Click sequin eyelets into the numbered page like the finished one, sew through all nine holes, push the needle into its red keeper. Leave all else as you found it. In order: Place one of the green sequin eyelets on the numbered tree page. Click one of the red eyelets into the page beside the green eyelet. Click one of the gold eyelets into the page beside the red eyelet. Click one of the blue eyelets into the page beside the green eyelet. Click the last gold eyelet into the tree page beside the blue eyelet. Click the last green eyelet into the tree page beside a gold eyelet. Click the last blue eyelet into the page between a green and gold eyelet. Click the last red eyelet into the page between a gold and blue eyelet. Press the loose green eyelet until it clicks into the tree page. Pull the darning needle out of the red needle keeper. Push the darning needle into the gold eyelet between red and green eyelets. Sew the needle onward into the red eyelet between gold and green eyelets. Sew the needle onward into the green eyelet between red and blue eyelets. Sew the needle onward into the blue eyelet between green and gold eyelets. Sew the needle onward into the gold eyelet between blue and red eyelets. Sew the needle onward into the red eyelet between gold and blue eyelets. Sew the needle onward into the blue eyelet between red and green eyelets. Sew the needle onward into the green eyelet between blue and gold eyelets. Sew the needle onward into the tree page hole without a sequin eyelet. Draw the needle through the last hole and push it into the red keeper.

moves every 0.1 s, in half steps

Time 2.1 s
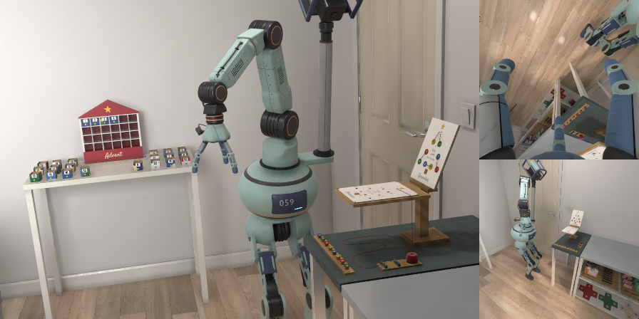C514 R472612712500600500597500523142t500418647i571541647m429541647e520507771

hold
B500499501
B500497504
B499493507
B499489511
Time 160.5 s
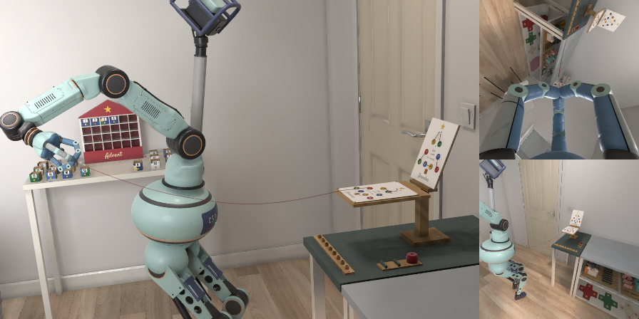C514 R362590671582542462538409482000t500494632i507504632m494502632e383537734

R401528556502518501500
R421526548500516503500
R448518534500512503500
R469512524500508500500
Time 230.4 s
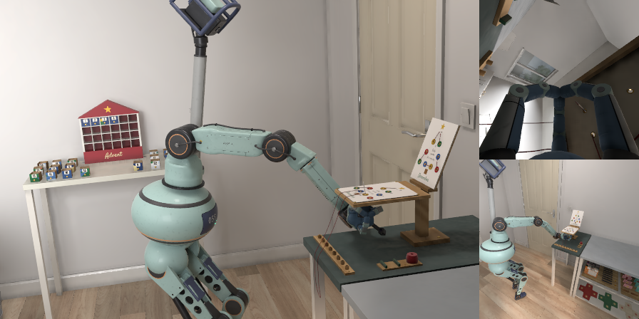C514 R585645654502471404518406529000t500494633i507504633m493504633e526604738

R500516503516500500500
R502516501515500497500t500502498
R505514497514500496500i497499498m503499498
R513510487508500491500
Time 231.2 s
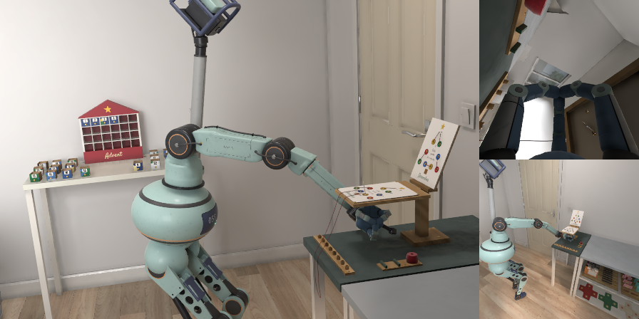C514 R591649648499482402504402518000t500493633i507504632m493504633e525610738

R513502485501498490500m503500498
R506500492
hold
hold
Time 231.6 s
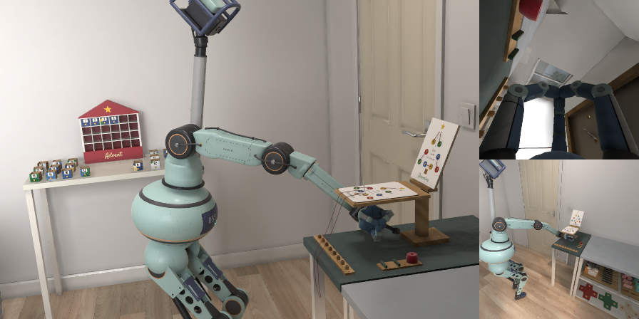C514 R592649647499483402501402517000t500493633i507504632m493504632e524615738

hold
R502500501501500498500
hold
R500500500500500500500
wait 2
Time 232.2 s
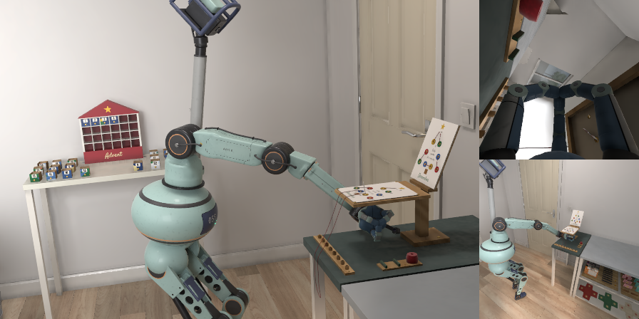C514 R592650647499483401500401517000t500493633i507504632m493504632e524615738

R493498518493498499500i497500498
R486496538487498500500t500497499i500502499m499502499
R480492551484498500500t500492500i504504500m495504500
R477492556480498499500t500491500i505504500m494504500
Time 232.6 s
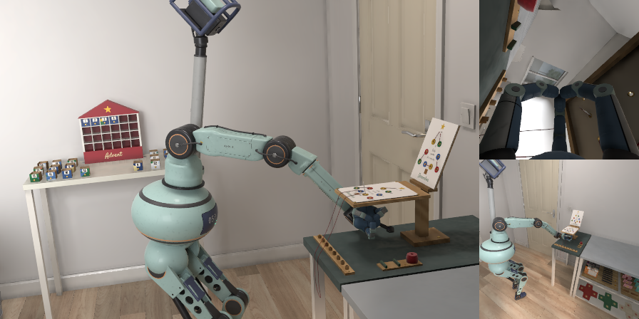C514 R588648655500474404500404526007t500489632i509506632m491507632e526609740

R478490555479498500500i505503501m495503501
R480486549479498500500t500498500i503501501m498501501
R488474524481498497500
R494468501483500499500t500501500i500499500m500499500
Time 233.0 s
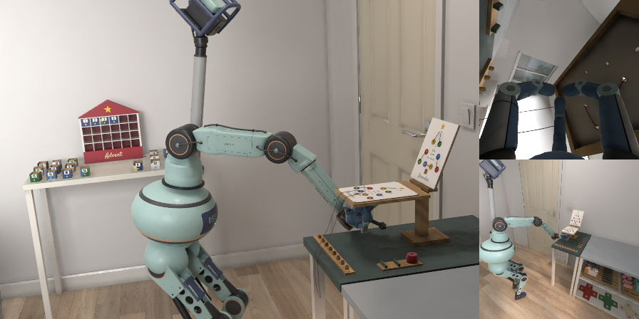C514 R585643663502460409498409540014t500485632i512508633m488509633e527606742

R496468489487500500500t500501500
R499476489492498501500m501499500
R499486494t500501500
R501496498498500499500t500501500i499499500m501499500
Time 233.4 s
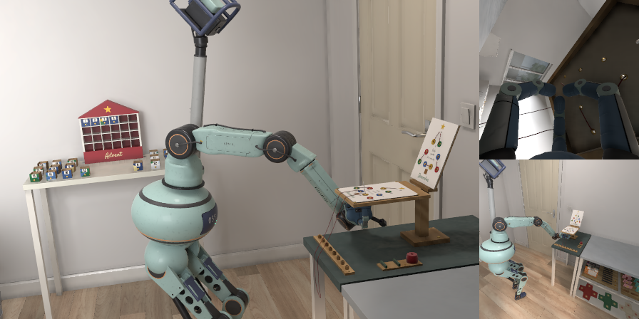C514 R585639661503455411498411545013t500486632i512508633m488508633e526605740

hold
hold
hold
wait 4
R501494490
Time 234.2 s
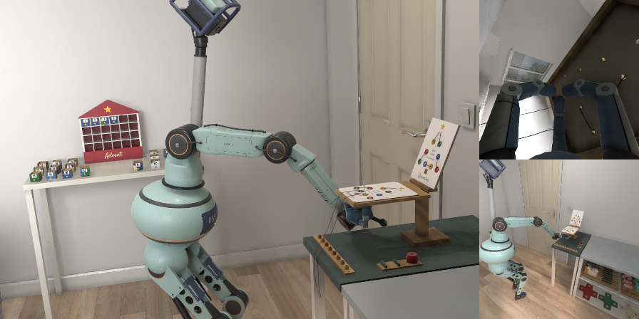C514 R585639661503455411498411545011t500486632i511507633m488507633e526605740

R501490483
R501490480498500499500
R501492480
R501492483
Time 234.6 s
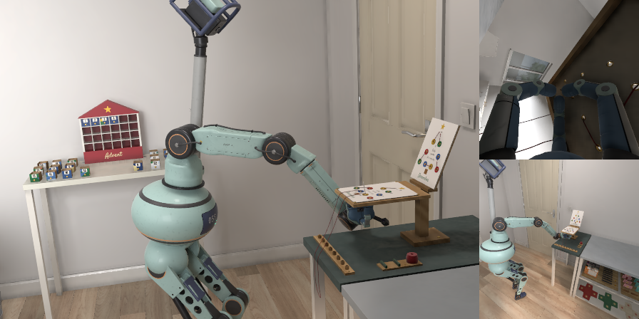C514 R585637657502454411497411546011t500486632i511507633m488507633e525606738

R500494487
R501494490
R501496493
hold
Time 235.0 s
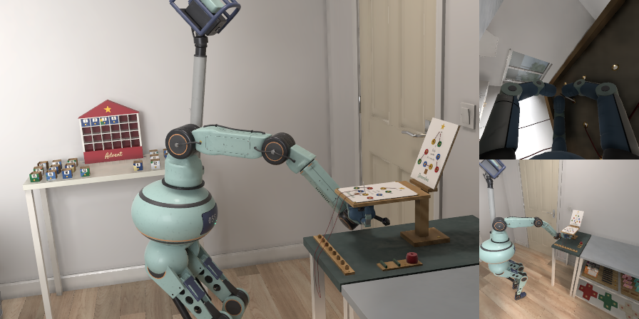C514 R585636655502454411497411546011t500486632i511507633m488507633e525606737

hold
Rt500505500i496497500m504497500
hold
Ri496497500m504497500
Rt500505500i495498500m505497500
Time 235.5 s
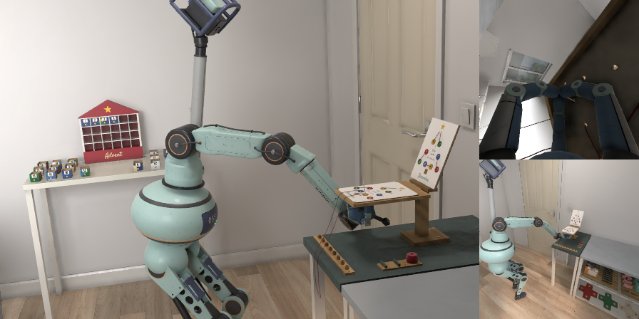C514 R585636655502454411497411546003t500491632i508504633m492504633e525606737

Ri495498500m505498500
Rt500505500i495497500m505497500
Rt500506499i494496499m506497499
Rt500507499i498498498m502499498
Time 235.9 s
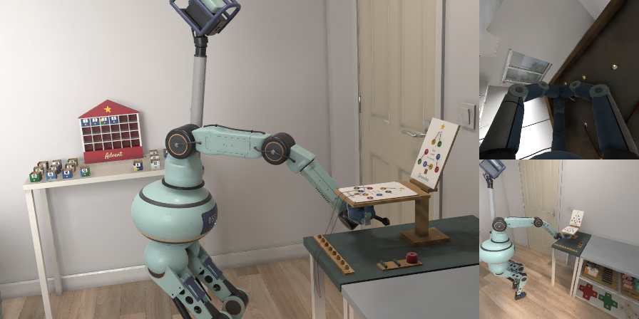C514 R585636655502454411497411546000t500493635i506504635m493504635e525606737

Rt500504497i496497496m505497496
Rt500506495i491494493m509495493
Rt500506495
hold
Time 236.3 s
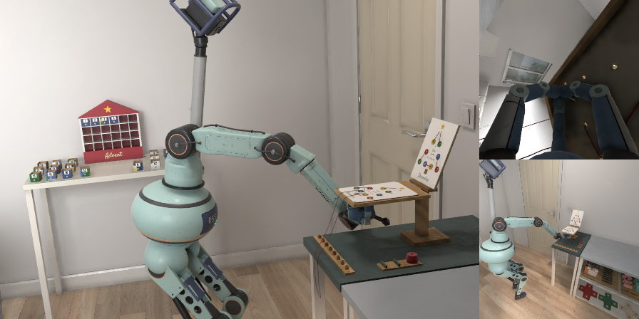C514 R585636655502454411497411546000t500494634i506504635m493504635e525606737

hold
hold
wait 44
R500500500502500501500
R499502502503502503500
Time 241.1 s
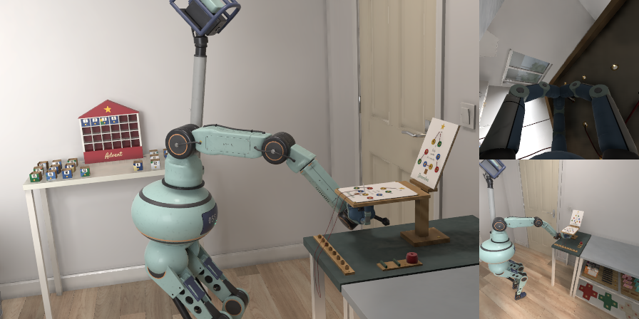C514 R585636655502455411498411545000t500494634i506504635m493504635e525605737

R499502502504502501500
R500502503504502501500
R500502503503502503500
R499502502505500504500
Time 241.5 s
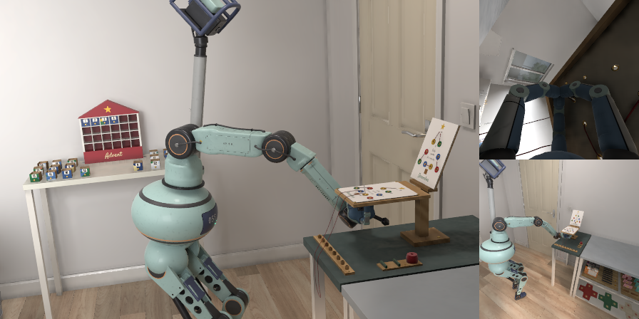C514 R585636656502457410500410543000t500494634i506504635m493504635e525604737

R499502502505500504500
R500502503503502503500
R500506500503504505500
R498508499504504508500
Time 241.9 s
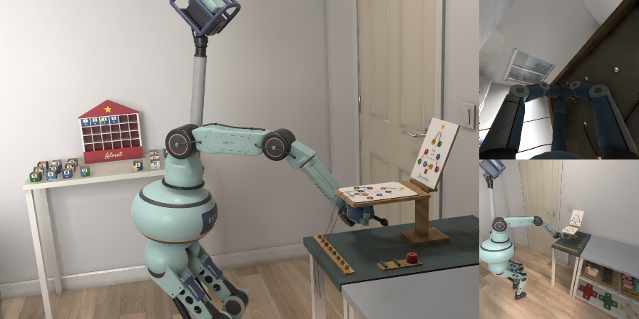C514 R585637656502460408504408540000t500494634i506504635m493504635e526602738

R497510497505504509500
R500510497506504508500
R500508497505502507500
R498506499503502505500
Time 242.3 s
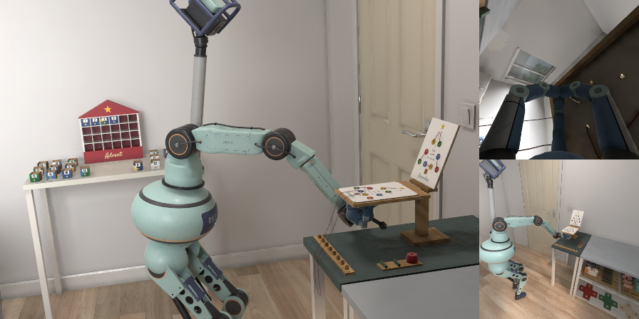C514 R585639655502463407511408537000t500494634i506504635m493504635e526602738

R498504499502502504500
hold
hold
hold
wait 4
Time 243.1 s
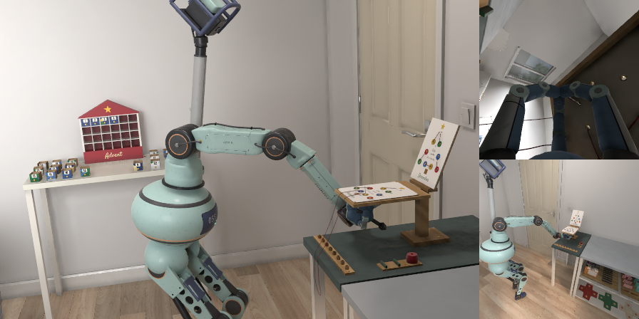C514 R585640655502464407512408536000t500494634i506504635m494504635e526602738

hold
hold
hold
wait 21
R501510498502502504500
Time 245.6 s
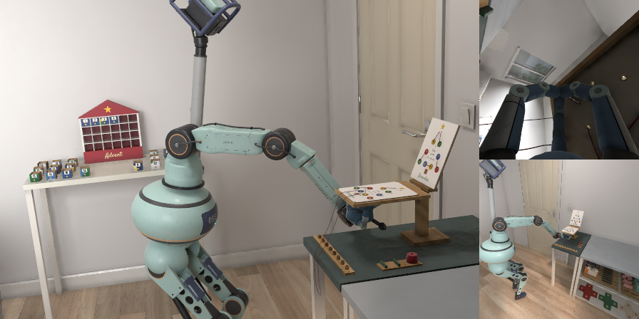C514 R585640655502464407512408536000t500494634i506504635m494504635e526602738

R500518497505502507500
R500522497506502508500
R498522499509504508500
R500520503512502505500
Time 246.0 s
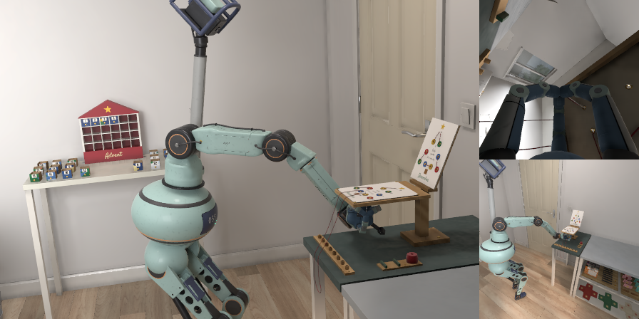C514 R585645655502469405518407531000t500494634i506504635m494504635e526603738

R501514506514500502500
R499514504514500502500
R500512503513500500500
R507512498511500496500
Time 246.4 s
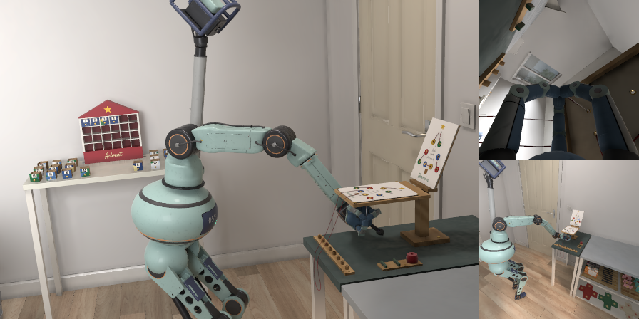C514 R585648655502478402519404522000t500494634i506504635m494504635e526600739

R512508492509500492500
R515506482506500487500
R519504477503500484500
R521504475500500484500
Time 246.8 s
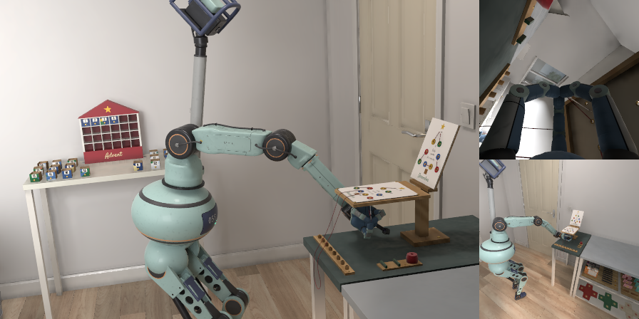C514 R588650652500483401510402517000t500494634i506504635m494504635e526604739

R519502477499500486500
R517502480500498487500
R512502486501498490500
R506500492
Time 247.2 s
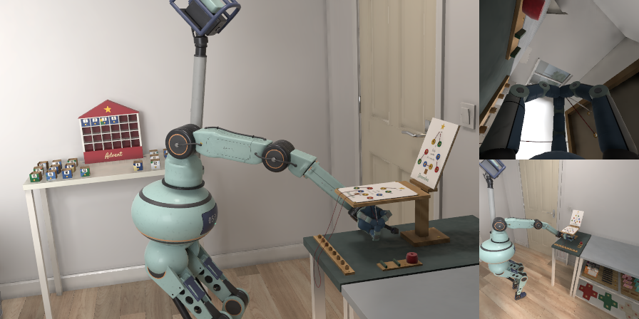C514 R592650648499483401501401517000t500494634i506504635m494504635e525614738

hold
hold
hold
hold
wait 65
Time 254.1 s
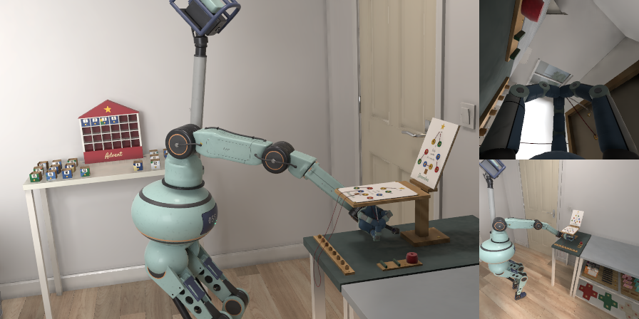C514 R592650648499483401500401517000t500494634i506504635m494503635e525614738

R493498499
R486496498
R486494498
R487496500
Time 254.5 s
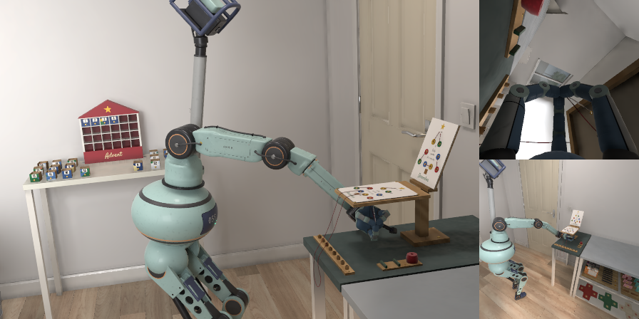C514 R590649647499483401500401517000t500494634i506504635m494503635e525609737

R493496499
R497494497
R498494496
R497494497
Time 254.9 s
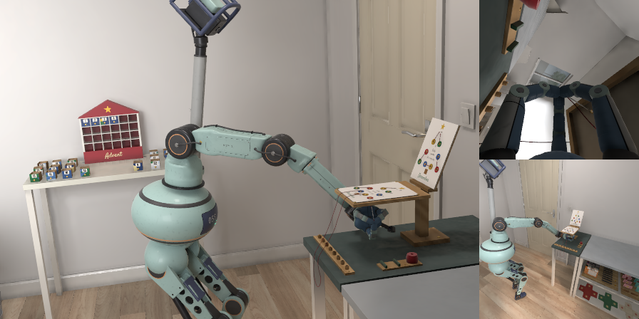C514 R588648647499483401500401517000t500494634i506504635m494503635e525607737

R497496497
hold
R500496500
R500494503
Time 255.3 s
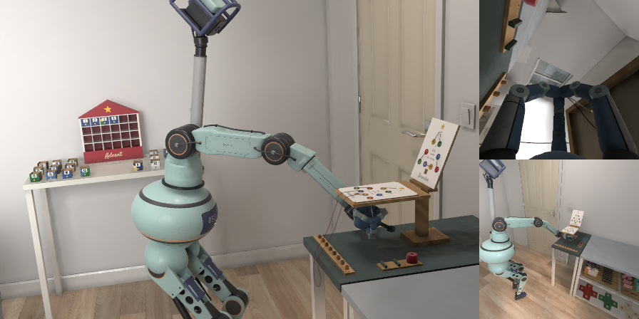C514 R588647646499483401500401517000t500494634i506504635m494503635e525606736

hold
hold
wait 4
R499492502497500500500
R499484502
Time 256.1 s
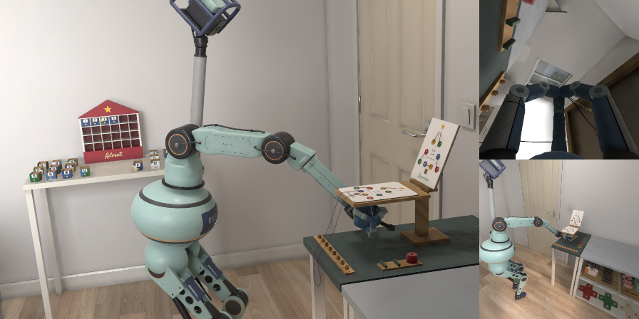C514 R588646647499482402500402518000t500494634i506504635m494503635e525605737

R499484502494500501500
R499486502490500499500
R500488500490500499500
R498486499489500501500
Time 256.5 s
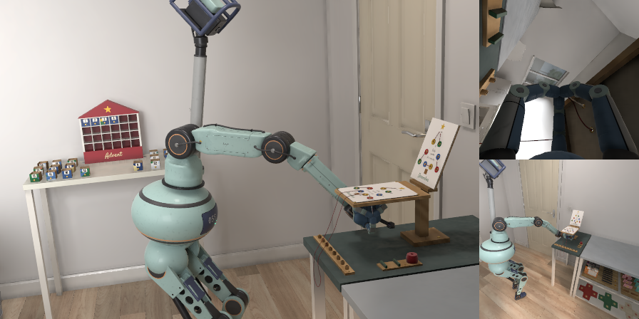C514 R588643647499476403500403524000t500494634i506504635m494503635e525605736

R497486500489500501500
R499486502490500499500
R499486502488500498500
R499488502489500501500
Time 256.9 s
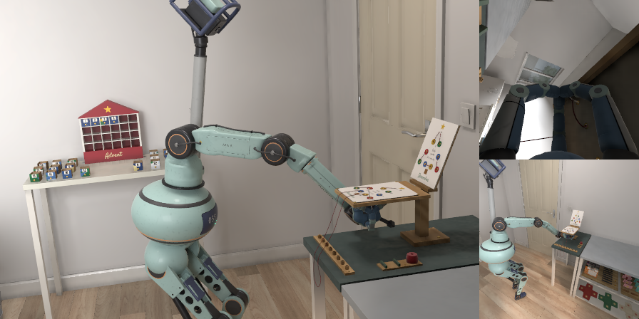C514 R587639647499468405500405532000t500494634i506504635m494503635e524607736

R497488500489500501500
R499486502490500499500
R497488503493500499500
R499488504494500501500
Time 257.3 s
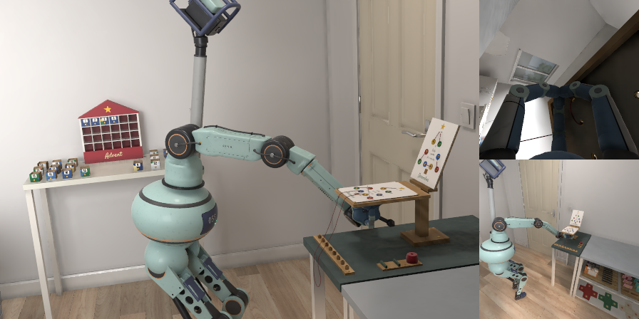C514 R587636648499462408500408538000t500494634i506504635m494503635e524608735

R500490500494500501500
R500492497
R500496497
R500498497
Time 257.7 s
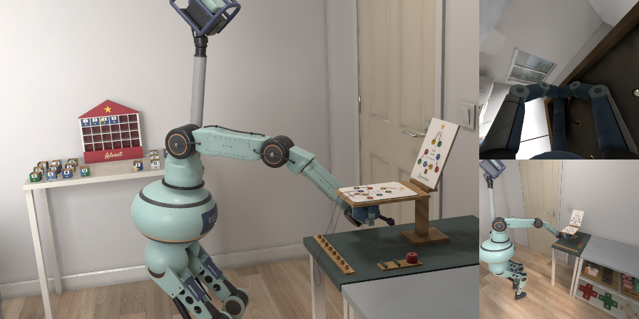C514 R587634648499460408501408540000t500494634i506504635m493503635e524608735

R501500496
R501500496
hold
hold
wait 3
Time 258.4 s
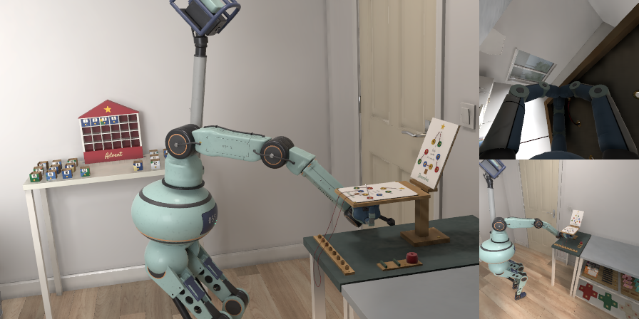C514 R587634647499459409501409541000t500494634i506504635m493503635e524609735

R499500494
hold
R499500494500500500500
hold
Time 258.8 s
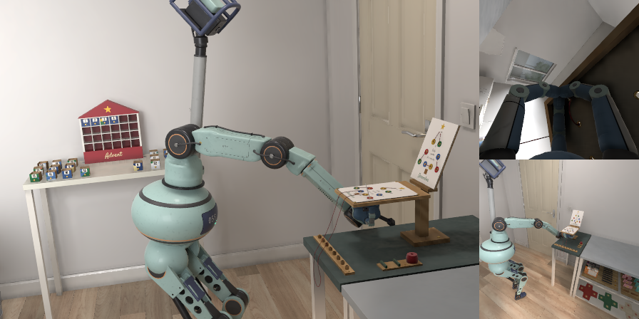C514 R587634647499459409500409541000t500494634i506505635m493503635e524609735

hold
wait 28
Rt500505496i493495494m508496494
R501500493t500500497i498498496m503499496
Rt500494498i504501497m497502497
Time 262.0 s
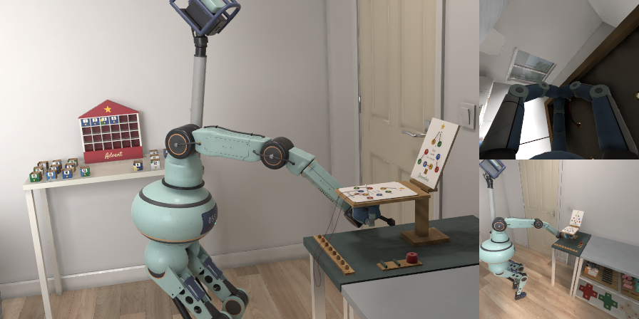C514 R587634647499459409500409541000t500493633i506505634m493504634e524609735

Rt500492499i507502498m494504498
Ri507503499
hold
Ri504503501
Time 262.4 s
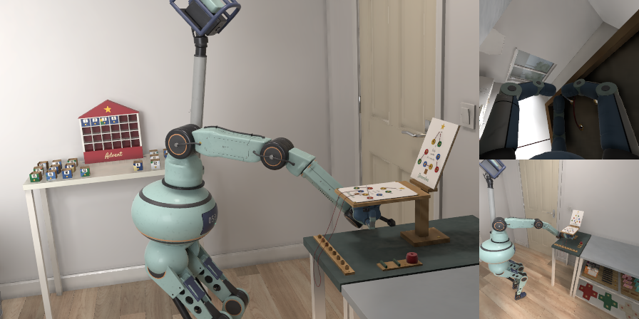C514 R587635646499459409501409541011t500486633i512506632m489506632e524610734

Rm498502501
hold
R500500500
R500500497m499502501
hold
R500502503i500502502
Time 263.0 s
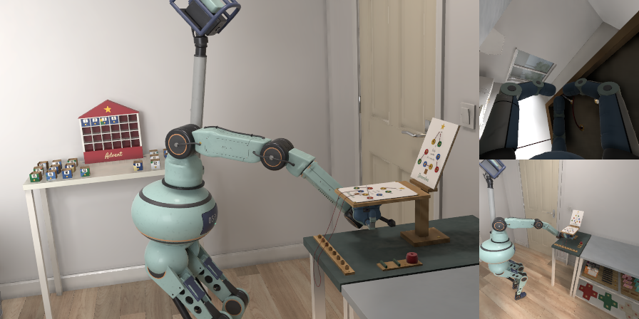C514 R587635646499459409501409541014t500486633i514507632m487507632e523610734

R501506511
R500512518506500499500
R499522526513500500500i499499499m500499500
R499528533518502500500
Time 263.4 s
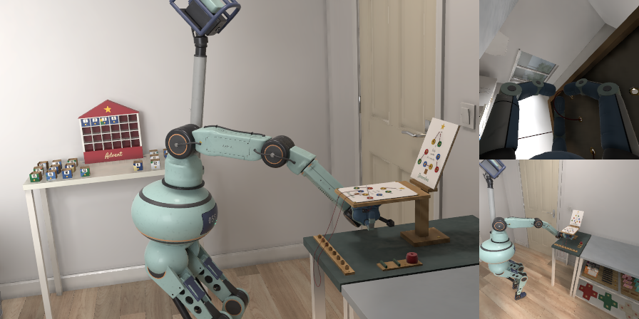C514 R587637649499462407500407538015t500486633i514509634m487508633e525607736

R498526540521502500500
R497522557520502498500
R491518579517502498500i499499500
R490518596516500500500
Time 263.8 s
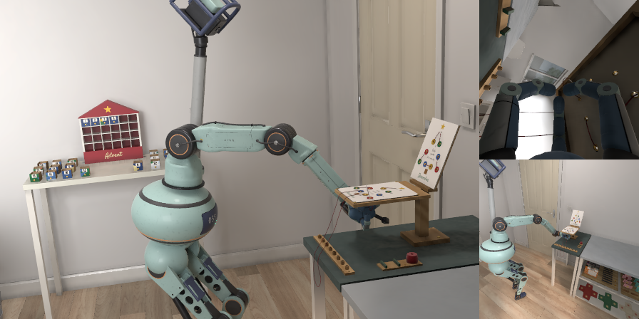C514 R586644663498477403500403523014t500486633i513508633m487507633e528597744

R490516599514500499500
R486508598517502498500t500499500i501500500
R479492597524502499500
R475470583531502500500
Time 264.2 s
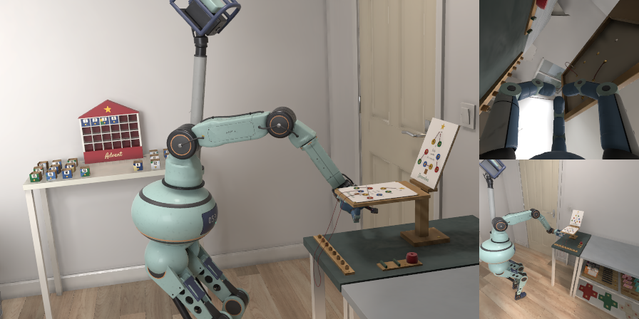C514 R583645684499491400500400509014t500485633i513507633m487507633e529583756

R476446560538502498500
R480432536545502499500
R490424515548502499500
R498424499548502499500
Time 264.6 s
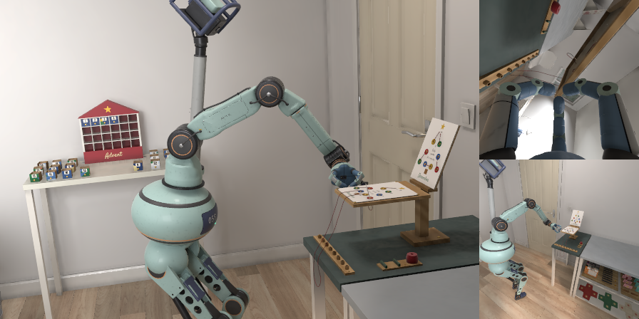C514 R578633694499523403500403477014t500485633i513507633m487507633e520555761

R502422488550502500500
R505432473548498501500
R509448445546490502500
R514464421543486502500
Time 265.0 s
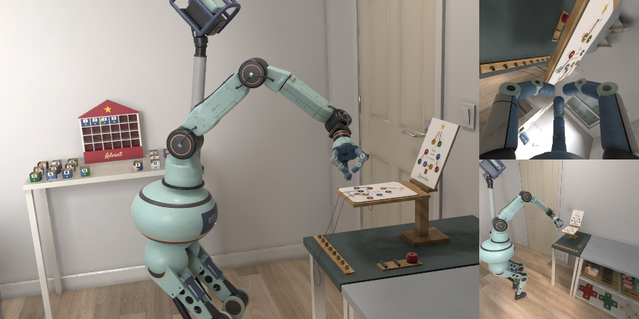C514 R580619687501556417502417444014t500485633i513507633m487507633e507539756

R516478406537482502500
R516486403531480503500
R515490413527482502500
R512494432521486500500
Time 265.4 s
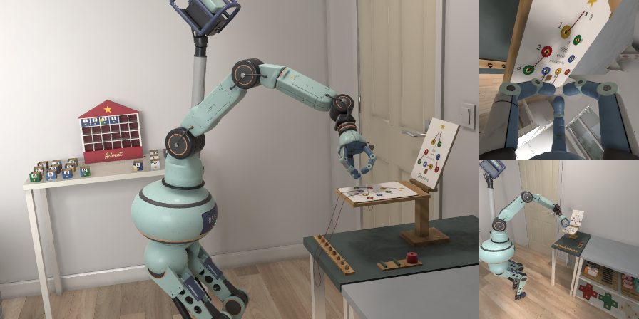C514 R584616668509574434512433427014t500485633i513507633m487507633e504540745

R509496452513488500500
R505498475507492501500
R502498491
hold
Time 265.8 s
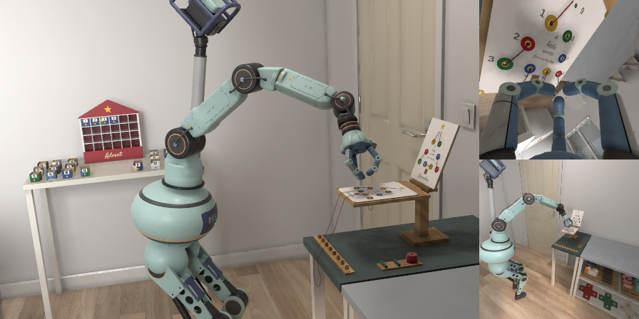C514 R585615661513579440517438423014t500485633i513507633m487507633e504542740

hold
hold
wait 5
R498510493502500501500
R499520486502498501500
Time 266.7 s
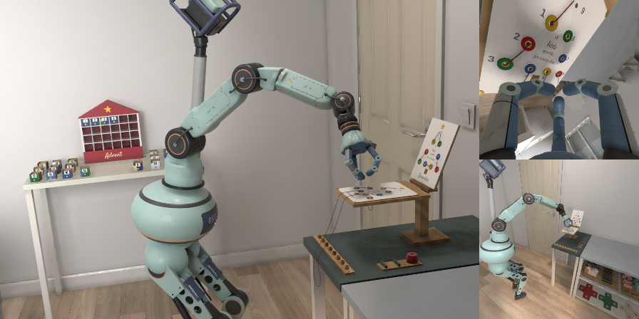C514 R585616661513579440517439423014t500485633i513507633m487507633e504543740

R500522484
R502520486503498500500
R502516486
R502516488
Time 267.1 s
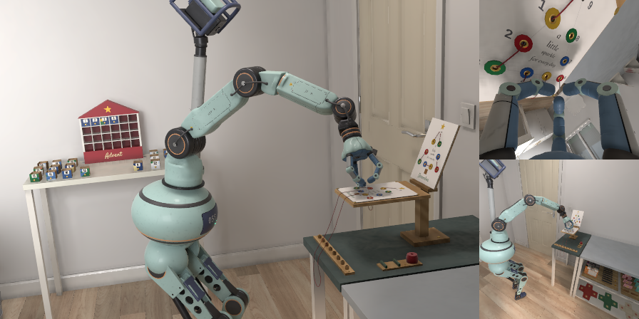C514 R585620657514580441518440422014t500485633i513507633m487507633e505546737

R503516490
R503514490
R501512490
R501510493
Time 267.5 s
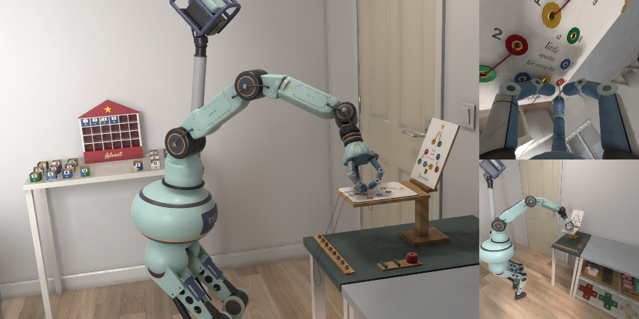C514 R586624655513580441518440422014t500485633i513507633m487507633e506548736

R501506496
hold
hold
Rt500505500i495498500m505498500
hold
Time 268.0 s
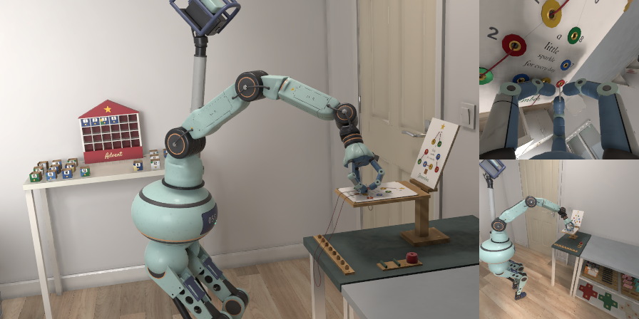C514 R586624655514580442518440422013t500486633i513507633m488507633e506549735

Rt500505500i495498500m505498500
Rt500505500i495497500m505497500
Rt500505500i495497500m504497500
Rt500505500i495497500m504497500
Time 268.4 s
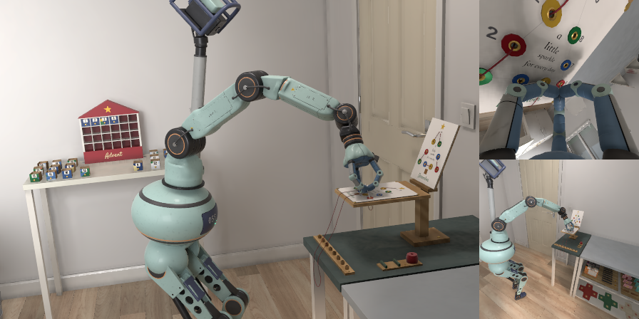C514 R586624655514580441518440422000t500492633i507504634m493504633e506549735

Rt500500499i498499498m502499498
Rt500502497i494497494m506497494
R500500500t500505494i490494490m510495490
Rt500507494i489494490m511494490
